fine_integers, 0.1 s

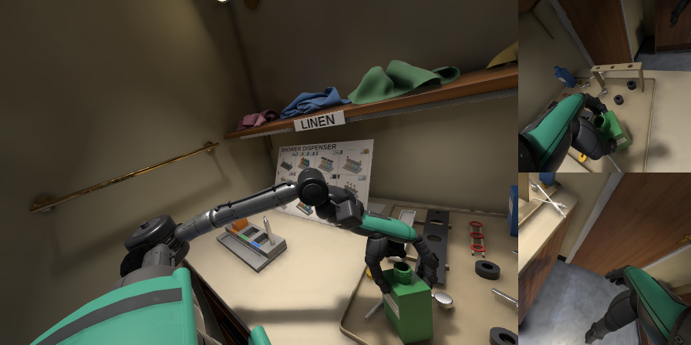R 447 -217 93, 0 0 -100, 100 1 0, 96, tips 15 -12 123, 21 106 124, 4 106 125, -13 107 122, -28 104 102. L 431 263 111, -8 -19 -98, -91 41 0, 45, tips 15 -17 124, 24 -76 125, 6 -76 125, -10 -40 59, -21 -40 53. Base. Head 67 9. Camera 177 86 437, 32 91 -27, 88 -39 -27
44661,-21687,9320,-22112,-22306,-4,9600,1495,-1203,12306,2111,10564,12424,396,10632,12532,-1254,10668,12163,-2814,10436,10223,43087,26336,11124,16071,-24877,1721,4465,1466,-1678,12421,2382,-7640,12532,639,-7646,12520,-957,-3977,5901,-2086,-3968,5337,0,0,0,11689,1656

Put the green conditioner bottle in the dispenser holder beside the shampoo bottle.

44642,-21688,9313,-22111,-22306,-5,9600,1492,-1200,12307,2113,10562,12425,393,10631,12533,-1256,10666,12164,-2815,10434,10224,42683,26859,12862,16132,-24865,1781,3011,1669,-3681,12020,2282,-6641,12331,609,-6675,12256,-959,-4085,5744,-2068,-3959,5232,1,-8,0,11678,1663
